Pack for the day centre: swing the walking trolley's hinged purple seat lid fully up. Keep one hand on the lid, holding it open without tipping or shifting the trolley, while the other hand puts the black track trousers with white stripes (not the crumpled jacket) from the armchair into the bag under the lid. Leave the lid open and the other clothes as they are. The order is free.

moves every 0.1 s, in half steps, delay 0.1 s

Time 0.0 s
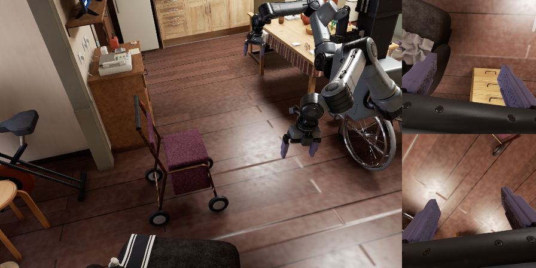C537 R561685688484599495411488545094e648621698 L571683454490599509599510508094e632612503

hold
B500501498
B501503492
B503505483
B504508474
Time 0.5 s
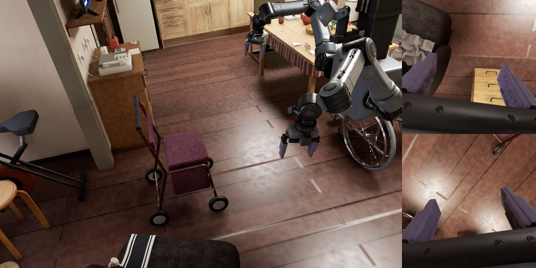C537 R563685690484599495412488546094e649621697 L569683455490599509599510506094e631612503

B506510466
B507513459
B508515452
B509517445
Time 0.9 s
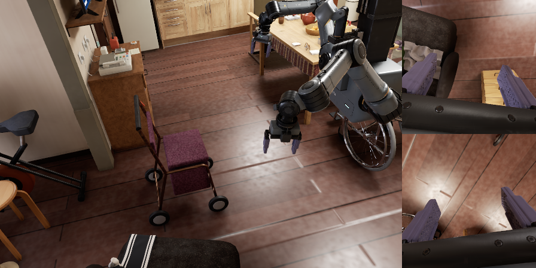C537 R575685697484599497418488556094e659621695 L554683463491599510599510495094e622612504

B510518439
B511520433
B512521430
B513523426
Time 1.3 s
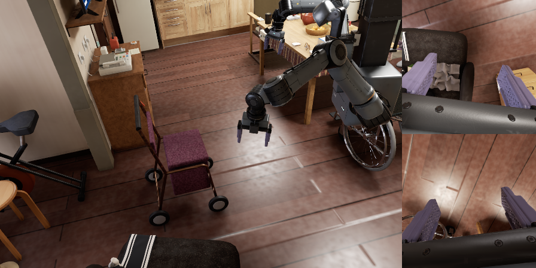C537 R600685706483599500432488573094e684621685 L528683483494599512596510473094e602612508

B514524423
B514524421
B514524420
B514524419
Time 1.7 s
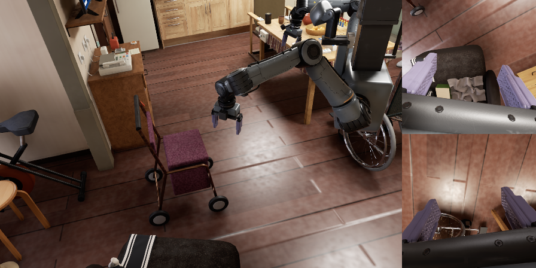C537 R629685710484599504452488587094e706621669 L505683510497599513586510451094e583612517

B514524420
B514523422
B513522425
B512522428
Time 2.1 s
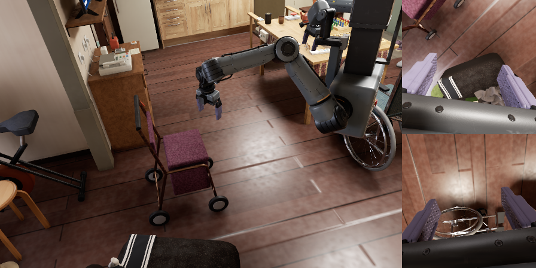C537 R655685707485599508472488595094e719621654 L491683539500599514574510433094e570612527

B512521432
B511519437
B510517443
B508515450
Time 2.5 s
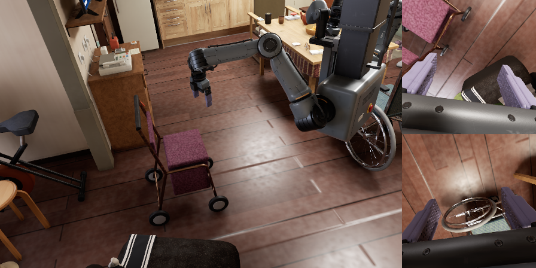C537 R678685700487599511492488599094e731621634 L484683568502599513559510420094e559612541

B507513456
B506511464
B505509472
B502505480
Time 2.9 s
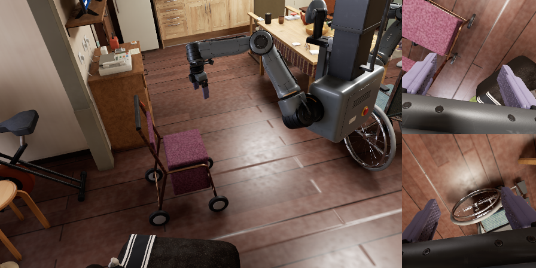C537 R692685693488599512504488599094e736621619 L482683587504599513548510413094e553612552

B500501488
hold
hold
hold
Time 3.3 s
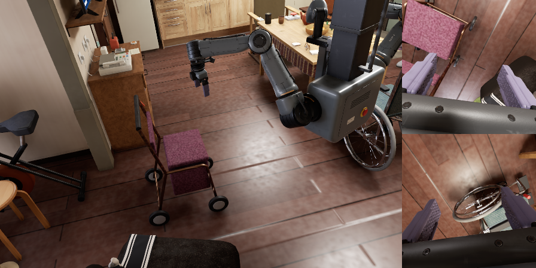C537 R696685691489599512507488599094e738621615 L484683592504599513545510411094e552612555

hold
hold
hold
R500504500 L500502500
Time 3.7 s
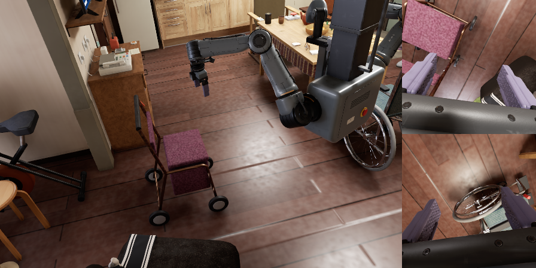C537 R696685691489599512507488599094e738621615 L483683592504599513545510411094e552612555

R500510500e500510500 L500510500e500510500
R500520500e500520500 L500520500e500522500
R500528500e498530500 L500530500e500532498
R500536500e500538500 L500536500e500538498
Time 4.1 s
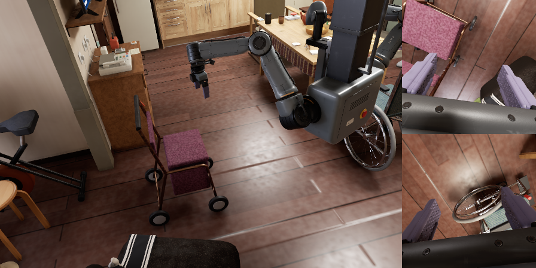C537 R696688691489599512507488599094e738623615 L483686592504599513545510411094e552614555

R500544500e502544500 L500544500e500542502
R500552500e504546502 L500552500e502544506
R500550500e504544502 L500550500e502544506
R500542500e502542500 L500542500e500540502
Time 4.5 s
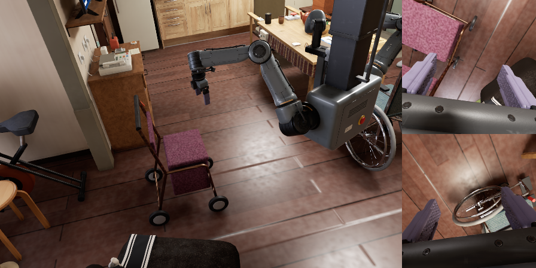C537 R696699691489599512507488599094e738632616 L483697592504599513545510411094e552624556

R500538500e500540500 L500538500e500540500
R500540500e500540500 L500540498e500540500
R500538500e500538500 L500540500e500540500
R500540500e500538500 L500540500e500540500
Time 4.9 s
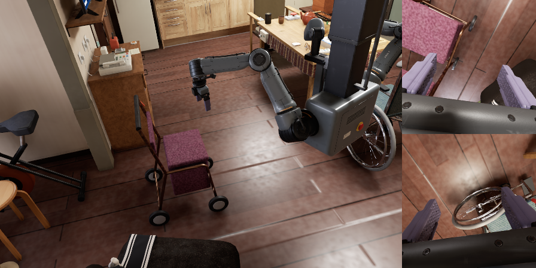C537 R696709691489599512507488599094e738644616 L483707592504599513545510411094e552635556

R500540500e500540500 L500538500e500540498
R500540500e500540500 L500540500e500540500
R500538500e500540500 L500540500e500540500
R500540500e500540500 L500540500e500540500
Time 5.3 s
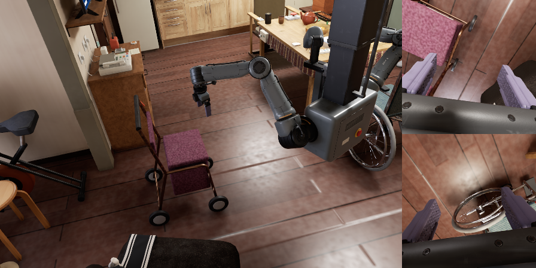C537 R696716691489599512507488599094e738650616 L483715592504599513545510411094e552642556

R500540500e500540500 L500538500e500540498
R500540500e500540500 L500540500e500540500
R500538500e500538500 L500538500e500540500
R500538500e500538500 L500538500e500540500
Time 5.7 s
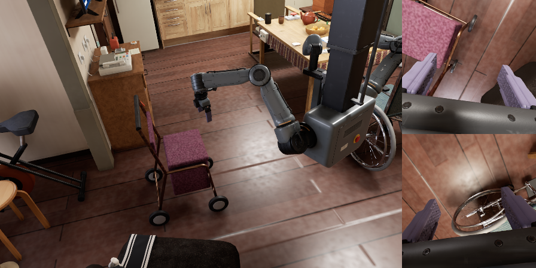C537 R696725691489599512507488599094e738659616 L483724592504599513545510411094e552651556

R500538500e500540500 L500540500e500540498
R500542500e500542500 L500542500e500542500
R500542500e500542500 L500542500e500542500
R500542500e500540500 L500542500e500540500
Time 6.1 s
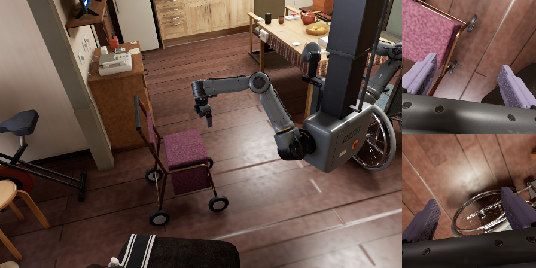C537 R696736691489599512507488599094e738671616 L483734592504599513545510411094e552662556

R500538500e500538500 L500538500e500540498
R500538500e500540500 L500538500e500540500
R500538500e498538498 L500536500e500540498
R500532500e496536498 L500532500e498538494
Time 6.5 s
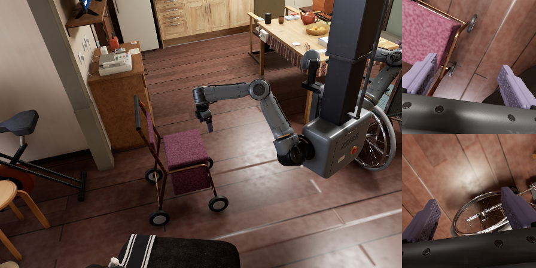C537 R696743691489599512507488599094e738677616 L483742592504599513545510411094e552668556

R500520500e496526498 L500522500e498528492
R500510500e498514498 L500510500e500514496
R500504500
hold
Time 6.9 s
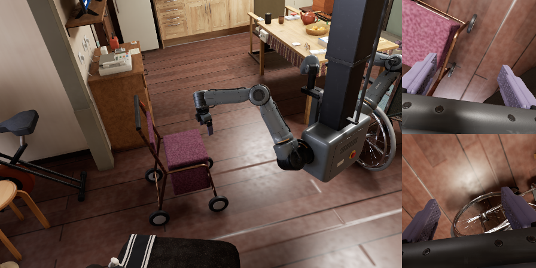C537 R696747691489599512507488599094e737683615 L483745591504599513545510411094e552675555

L500502500
hold
hold
R490508500498504504497 L492510488500494504497
R480516498494508508500e502506506 L480522472500486510500
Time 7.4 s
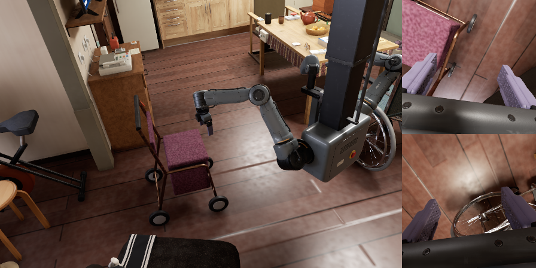C537 R695747691489599512508489599094e738683615 L483746591504599513546510412094e552675555

R470526499492512514500e504508508 L469534457500478514500
R464532499490516518497e516522514 L461540445500474518500
R460534497490518520500 L457542439502472520497
R458534497490518520497 L457540439502470520500
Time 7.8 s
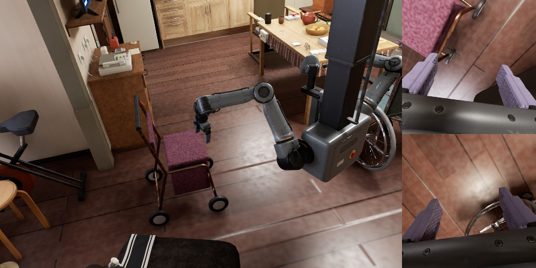C537 R687754691477597507521498598088e741688619 L474754579488598514561518423088e558677562

R456534499488518518500 L459540437502468518497
R458534499488518518497 L459538439502468516500
R458534499490518520500 L459538441504468516497e492512510
R458534499490518520497 L461538441504468516500e488510506
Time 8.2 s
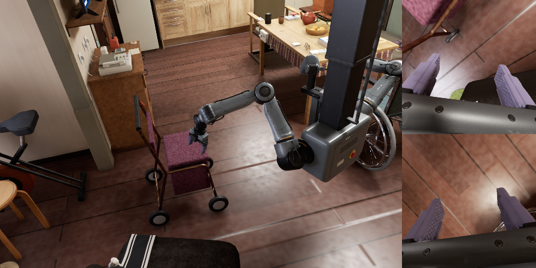C537 R678762691464593503534510594082e746699625 L465763566473595512575529440082e558680566

R460534499490518520500 L463536439504468514497
R460532501490518518497 L461534441506468512500
R458532499488518518500 L463534441508468512497
R458532499488518520497 L463532443508468512500
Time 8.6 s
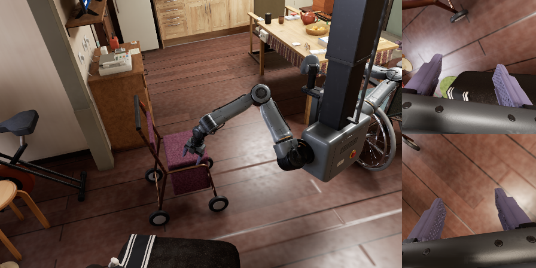C537 R670768690453588502543521588076e749709628 L458770554463592508583537459076e554682567

R458532501490518520500 L465532443508468510497
R458532501490518518497 L465530445510468510500e466508485
R458532501490518518500 L465530445512466510500e464508481
R458532501490518520500 L467530445512468508500e464510481
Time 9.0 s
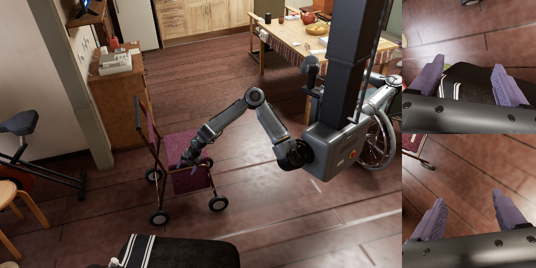C537 R660775691440580503551535579070e752722631 L450777541454589505587546483073e547685565

R460530499490518520500 L469528447512468508500e464510481
R460530501488518520500 L469526449512468508500e462510479
R460532501488518520500 L469526449514468506500e462510475
R460532501490518520500 L469526451514470506500e461510471
